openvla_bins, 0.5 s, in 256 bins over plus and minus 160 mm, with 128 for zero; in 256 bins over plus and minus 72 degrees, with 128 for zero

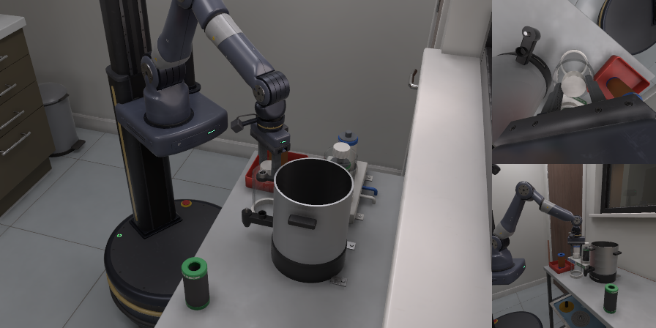R 60 6 1350, 1 81 58, -53 -49 69, 45. Base. Camera 957, -1 -81 -59

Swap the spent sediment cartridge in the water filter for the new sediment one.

128 119 122 128 126 127 78 128 128 128
